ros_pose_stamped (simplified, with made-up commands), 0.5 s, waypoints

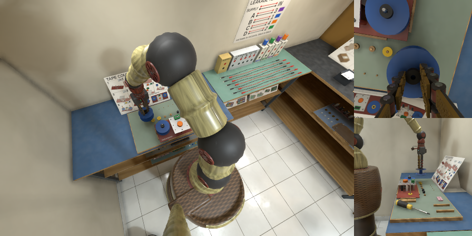R 559 124 972, 1 1 -100, -11 99 1, 25. Camera 36 162 1728, 43 -23 -87, -47 -88 0
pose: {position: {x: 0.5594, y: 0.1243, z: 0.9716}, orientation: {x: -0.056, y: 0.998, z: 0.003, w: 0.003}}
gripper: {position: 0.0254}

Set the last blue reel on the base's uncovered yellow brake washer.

pose: {position: {x: 0.4773, y: -0.0515, z: 0.9902}, orientation: {x: 0.004, y: 1.000, z: -0.003, w: -0.001}}
gripper: {position: 0.0000}
